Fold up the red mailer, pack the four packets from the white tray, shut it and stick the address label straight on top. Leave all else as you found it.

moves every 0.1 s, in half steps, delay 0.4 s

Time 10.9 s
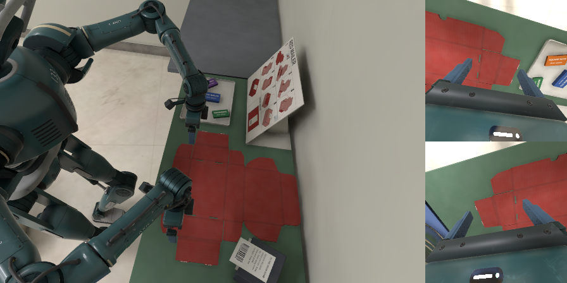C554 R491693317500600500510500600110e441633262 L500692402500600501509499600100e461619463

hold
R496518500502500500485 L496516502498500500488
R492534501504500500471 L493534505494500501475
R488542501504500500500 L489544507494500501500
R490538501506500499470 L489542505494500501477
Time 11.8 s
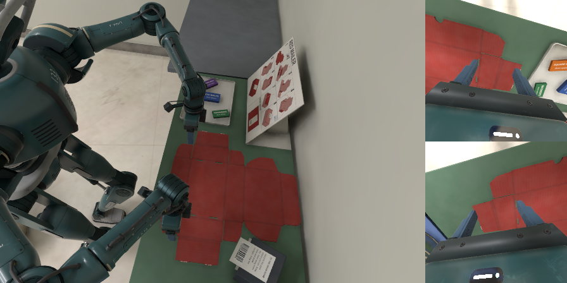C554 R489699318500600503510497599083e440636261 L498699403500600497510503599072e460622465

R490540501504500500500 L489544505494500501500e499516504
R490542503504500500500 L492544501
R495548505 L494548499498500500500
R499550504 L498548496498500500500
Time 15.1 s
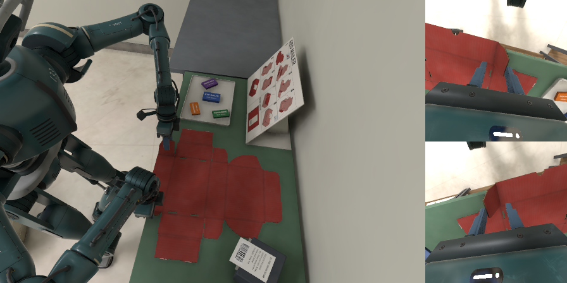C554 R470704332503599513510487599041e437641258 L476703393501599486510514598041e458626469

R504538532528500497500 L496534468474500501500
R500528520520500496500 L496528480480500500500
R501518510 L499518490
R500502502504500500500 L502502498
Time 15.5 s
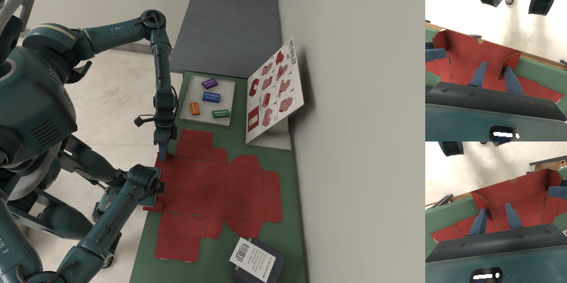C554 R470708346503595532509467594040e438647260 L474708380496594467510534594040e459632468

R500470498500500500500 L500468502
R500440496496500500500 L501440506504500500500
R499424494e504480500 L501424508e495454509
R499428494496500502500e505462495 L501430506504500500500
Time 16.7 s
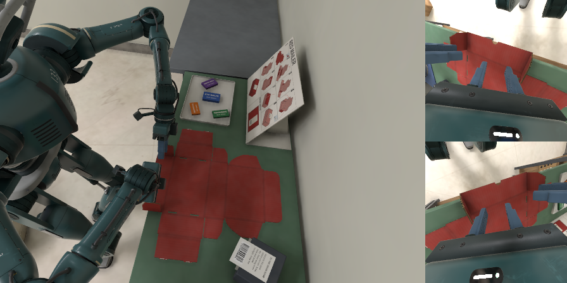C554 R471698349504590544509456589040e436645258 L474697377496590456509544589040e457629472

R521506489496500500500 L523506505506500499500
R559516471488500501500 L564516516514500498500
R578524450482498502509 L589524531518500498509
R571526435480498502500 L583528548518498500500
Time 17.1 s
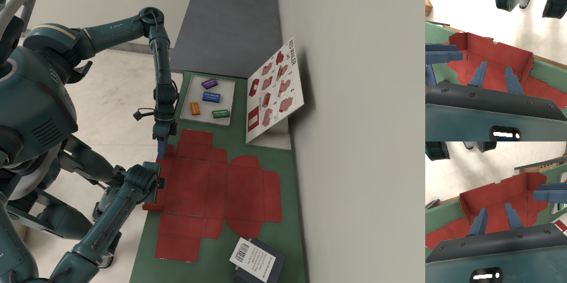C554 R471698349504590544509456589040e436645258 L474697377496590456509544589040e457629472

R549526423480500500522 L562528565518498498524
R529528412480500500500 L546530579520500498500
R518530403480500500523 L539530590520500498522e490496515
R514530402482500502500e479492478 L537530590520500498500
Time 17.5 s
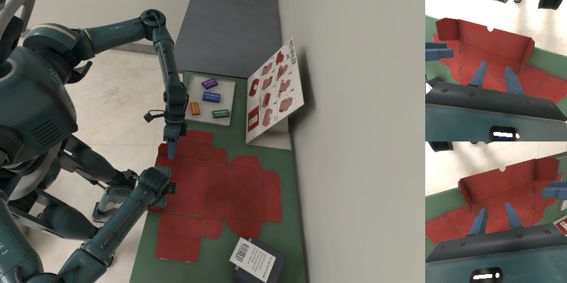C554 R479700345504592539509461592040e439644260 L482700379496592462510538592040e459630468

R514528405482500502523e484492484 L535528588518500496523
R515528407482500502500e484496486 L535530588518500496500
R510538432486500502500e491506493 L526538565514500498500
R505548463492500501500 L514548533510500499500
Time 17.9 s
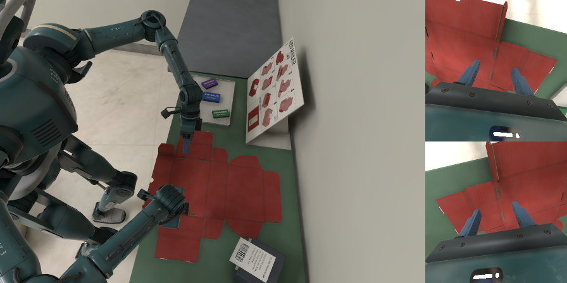C554 R488706328502597525509475596069e437644259 L494706394497597475510526596069e458631470

R503542494 L502542504
R501522510 L499522492
R500506516 L498506486
R501504522500500500500 L498502480
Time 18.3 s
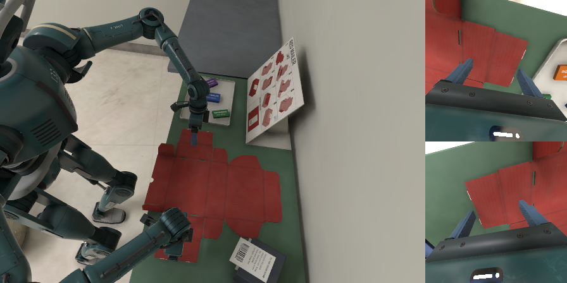C554 R492713307501599512509488599096e434644256 L502713414499599488510512599096e456631473

R501502522 L498502480
R502500514 L499500488
R502490516 L499490488
R502472518 L498472486
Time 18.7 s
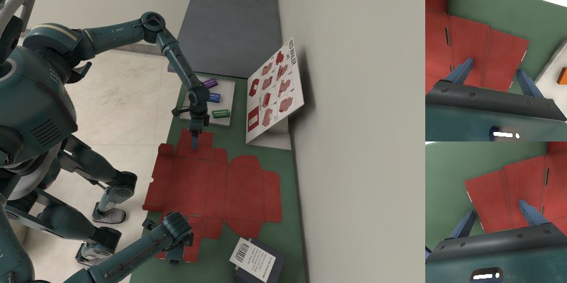C554 R492719307501600510509490599097e435646257 L502718414499600491510509599097e457634471

R501458522 L498458480
R501454528 L497454472
R503458538 L495458462
R504462548 L494462452
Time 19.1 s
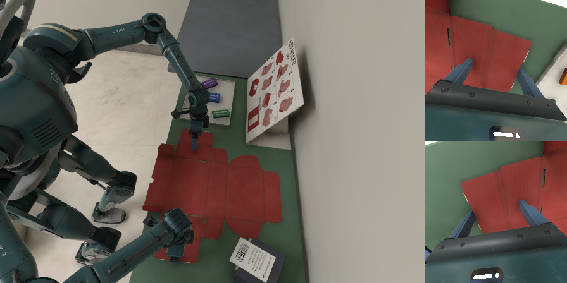C554 R492718308500600508510492599097e436646258 L502718413499600492510508599097e458633470

R505470558 L493470442
R506482566e525490525 L492484436
R505498544 L495498460e510500483
R500512498 L499510504e495502509
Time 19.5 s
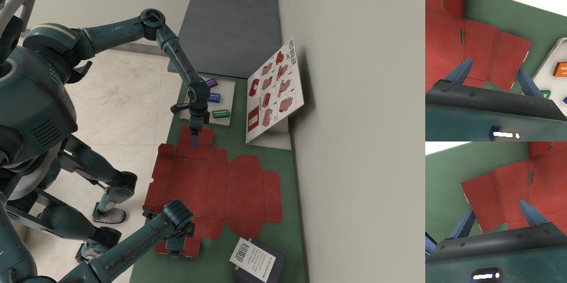C554 R492710311501600507510493599098e437642258 L502709410500600492509508599098e458630470

R495518460 L503518540e482508532
R493516446 L504516552e475512543
R495506456 L505506544e478504535
R497500478 L503500524
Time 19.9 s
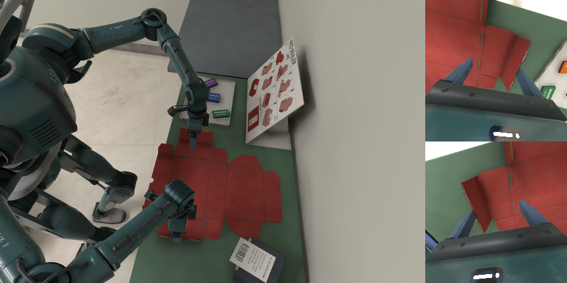C554 R493703320501600507510493599097e442639263 L501703401500600493510507599097e461627465

hold
R502498500
hold
R512504502500500500486 L511504495500500500485
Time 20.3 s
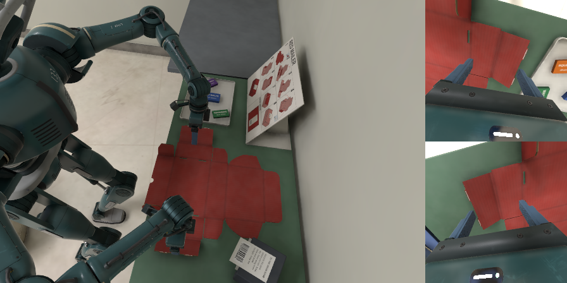C554 R493706311501600509509491599096e436640257 L502705410499600491510509599096e457628471

R537512507 L534512484
R558518511500500500472 L553518475500500500476
R562520512 L559520475
R562518512500500500476 L557520475500500500480
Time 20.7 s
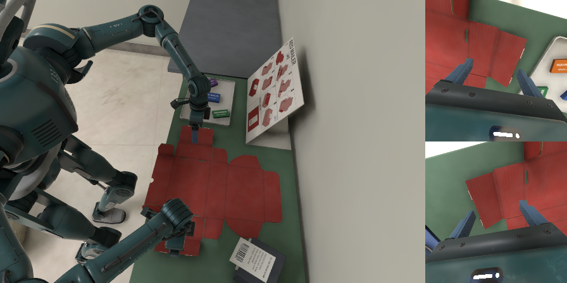C554 R492706310501599510509490599096e435640257 L502705411499599490510510599096e457628472

R562518512 L557518475
R560520511500500498481 L557520475500500500482
R556522511 L554524477
R542530511 L540530479
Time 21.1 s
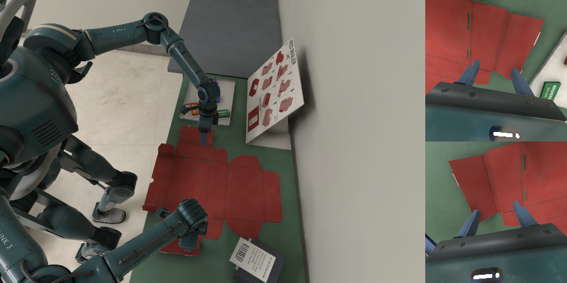C554 R501708311501599510509490599073e442642264 L510708408499599490510510599068e462631464

R523542509 L521540487e506520467
R509538507 L505538489
R501520510 L501520490
R502504516 L498506484
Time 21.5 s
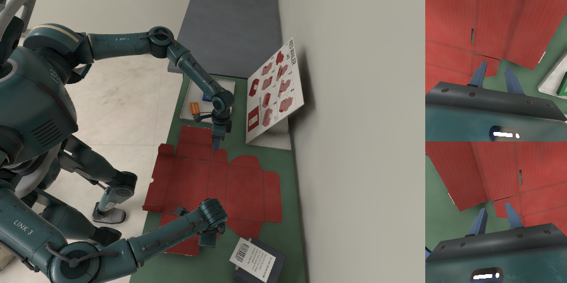C554 R515713314501599510509490599040e449645275 L524713402498599490510510599040e467637451

R502502520 L498504480
R502502516 L498502480
R501500512
R499492512 L496492484
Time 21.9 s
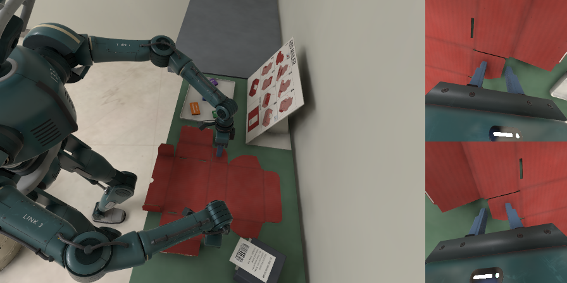C554 R518719316501600510509490599041e451649281 L526719400499599490510510599040e468640446

R500476514 L496476482
R497462523 L493462479
R496454531e504476498 L488456469
R495456543506498499500e506478503 L487456457492500501500
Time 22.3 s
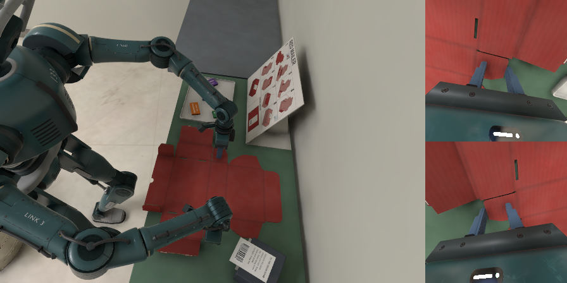C554 R518719318501600509510491599041e452649282 L526719398499600492509509599041e469640444

R499460555510498499500e507484509 L487460445488502501500
R502472566518498500500e508496515 L486472435484502502500
R503490572524498501500e504508514 L485488429478502505500
R503510574528498501500e501520512 L485508427472502505500
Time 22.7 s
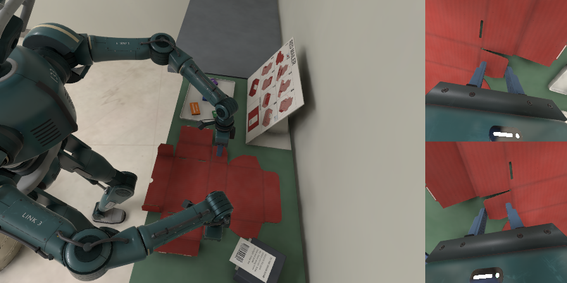C554 R518713319501600508510492599042e452645281 L525712397499600492509508599042e469637445

R503530570530498500500 L485528431469500508500
R501550558532500500500 L487548441469500508500
R499564542532500500500 L489564457471500508500e496552502
R504548536530500498500 L498546464470500504500e495544505
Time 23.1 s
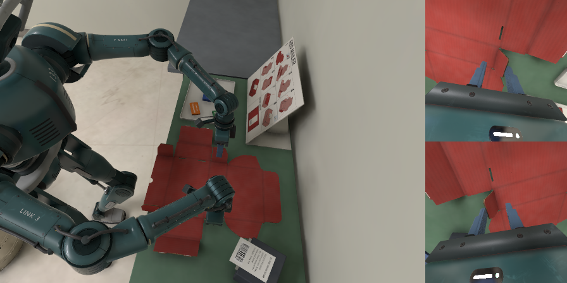C554 R519703329503599516509484598041e454642283 L524702387500599484510516598041e469633443

R501530526522500497500 L495530474476500501500
R500526516514500498500 L496524484486500502500
L499514494
R500486500 L500486500
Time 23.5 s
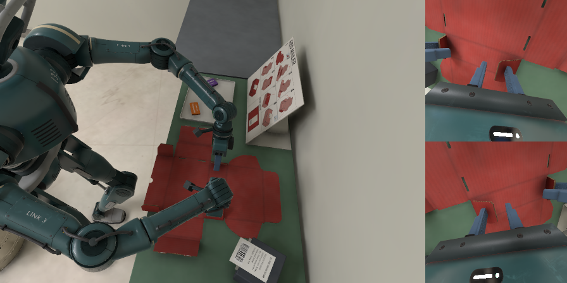C554 R519710342503593536508464593040e453649285 L523709374496593464509536593040e469641443

R500454496498500500500 L500452504502500500500
R501428494496500500500 L503428506
R499420494494500501500 L501422506504500500500
R499438494 L501440506504500500500e501458508
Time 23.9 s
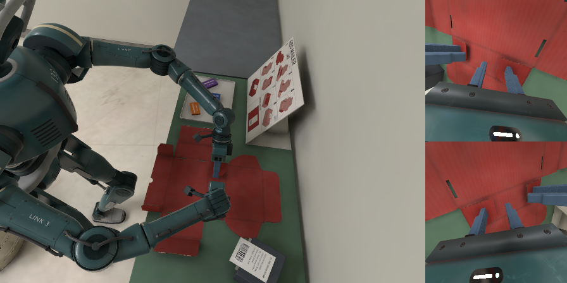C554 R520714345504589546508453588040e452654285 L522714371495589454509546588040e468647442

R500470496 L500470504e502474502
R500496498500500500500 Le500492500
L500502500
hold
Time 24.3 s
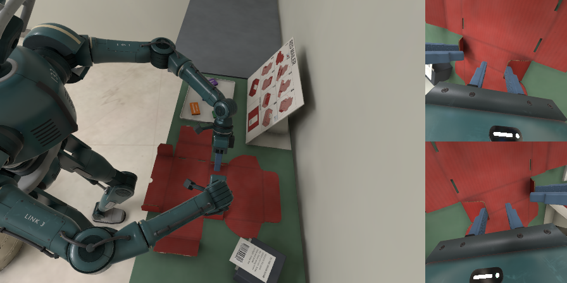C554 R520702344504590544508456589040e453648283 L522701372496589455509545589040e469640445

hold
hold
hold
R466506504495488491504 L495506505501512496500
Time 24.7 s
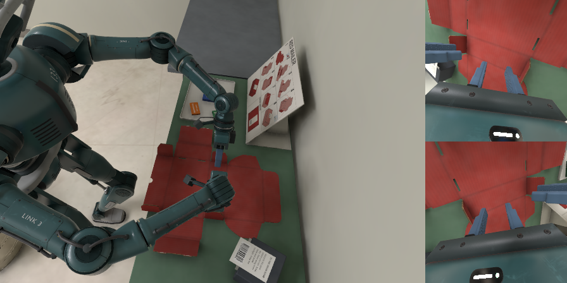C554 R520698344504590544508456590040e453646282 L522697372496590456509544589040e469636446

R433512508490476483500 L489512507503522490507
R416514508489470479500e468496439 L485514508504526487500
R419514510489470479500 L485514508502526488500
R419514510489470479500 L485514508502528488500
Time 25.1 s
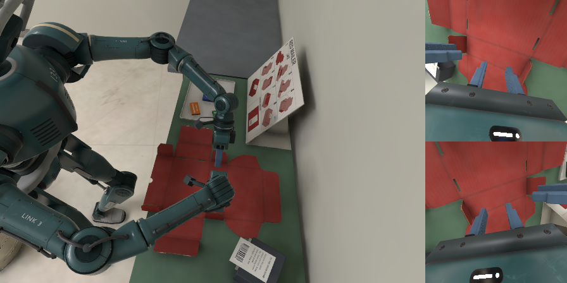C554 R519698344504590544508456590040e453646282 L522698372496590456509544589040e469637445

R419514510488470481505 L487512508502528488505
R425514509488470481500 L485514506505528489500
R437514510486470482500 L484514504505528489500
R449514508484470484500 L484514504505530489500
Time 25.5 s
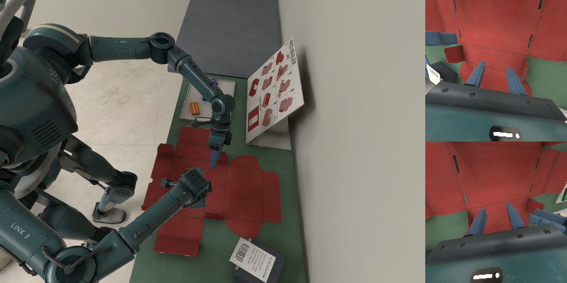C554 R504701346510592538484464592044e447646271 L519700374496591459528540587047e468638448

R459512509482470486505 L484512504505530489504e500496500
R469510508480470486500 L484512502505528489500e502494498
R473510509478472487500 L486512500503528490500
R475512509478472487500 L484512500503530492500
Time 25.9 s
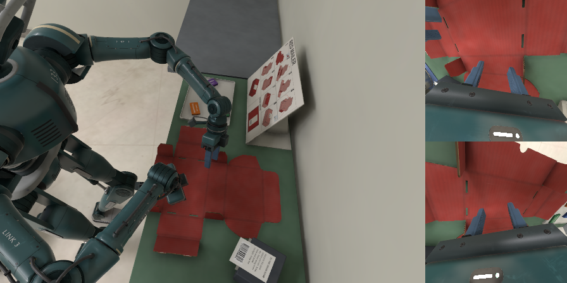C554 R489703347515593533463474589049e443646265 L517703375495592462546536581052e468639449

R479508509478472487505 L486510502505530491505
R479510507478470487500 L484510500505530491500
R481510508478470485500 L484512498505530489500
R481510508478472485500e520490528 L486512500505530489500
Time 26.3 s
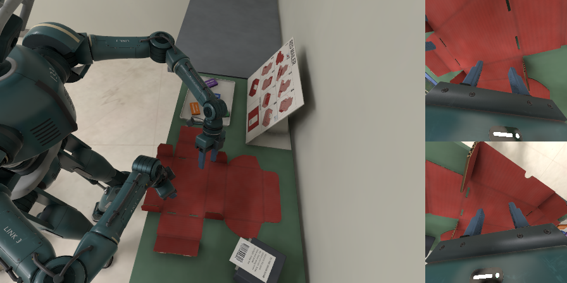C554 R481706349520595524442492581054e444644267 L513705375495594466565528570056e468639449

R481508508478472487506e522486530 L484512500505530491505e501498494
R481508508478472487500 L484510500505530491500e503494494
R481508508478472487500 L486510498505530491500
R479508511478472487500 L486512498505532491500
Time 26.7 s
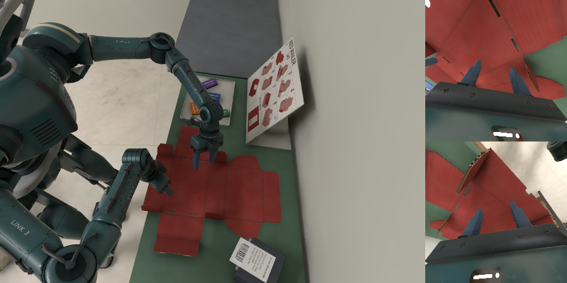C554 R476708351527596512425513565059e448643272 L510708375495596471583520553061e468639449

R479508511478472487505 L486512500505530491504
R481508510478472487500 L484510500505530489500
R481508510478472487500 L486512500505530489500
R485512510480474486500 L488514499503526492500
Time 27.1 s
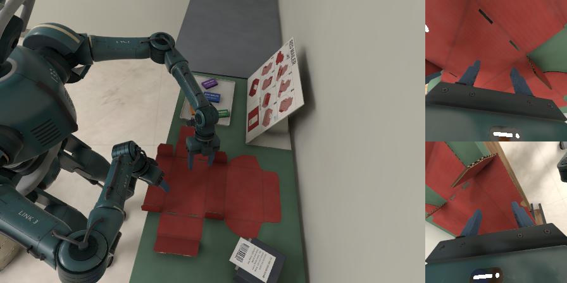C554 R472710353536593504416530545065e452640279 L507710375495597476593513533066e468639448

R493520507483478490500 L490520499503522494500
R508538503489488495500 L494528499503514496500
R520550500496496499500 L496534499
R516536498 L498530500500502500500
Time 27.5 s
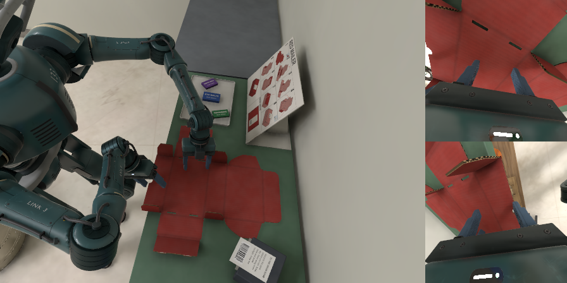C554 R467712355545589497413544521070e455640287 L504713375497598481599505512070e468639448

R506512499 L500522500
R502502500
hold
hold
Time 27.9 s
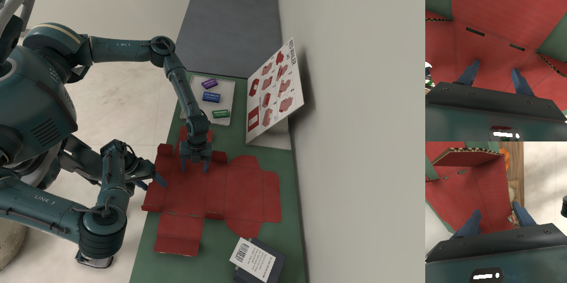C554 R468718356550587495414550508070e456643291 L502717375499598483600502501070e468642447

hold
hold
hold
R504500500 L498520500
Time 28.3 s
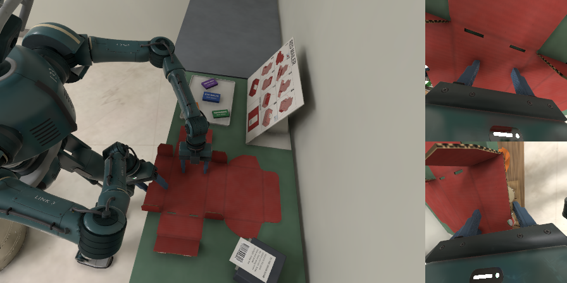C554 R469721356550587495414550508070e456644292 L502719375500598483600500500070e468642447

hold
R504502500
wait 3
R512492501
R520482500
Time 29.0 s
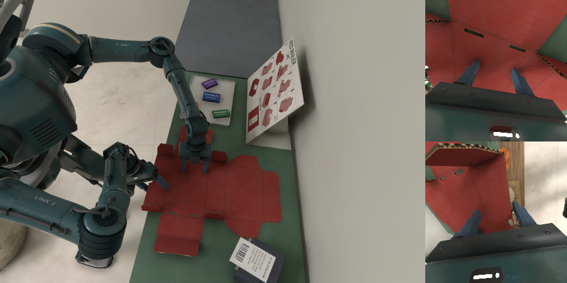C554 R469720356550587495414550508070e456644291 L502719375500599483600500500070e468642447

R520474498501500508500
R522466497504500516500e498462482
R528464499507500523500 Le500504498
R532464500512498529500
R540470501516498530500
